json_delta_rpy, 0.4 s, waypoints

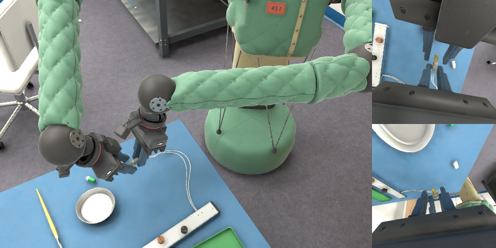R 796 -469 98, -34 44 -83, -79 -61 0, 32. L 776 -443 96, 21 -27 -94, -79 -61 0, 16. Camera 1212 -286 773, -64 -5 -77, -8 100 0

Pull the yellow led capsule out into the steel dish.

{"right": {"position": {"x": 0.1, "y": 0.1, "z": 0.0}, "rotation": {"roll": 0.0, "pitch": 0.1, "yaw": 0.0}, "grip": 0.07}, "left": {"position": {"x": 0.2, "y": 0.5, "z": 0.3}, "grip": 0.08}}
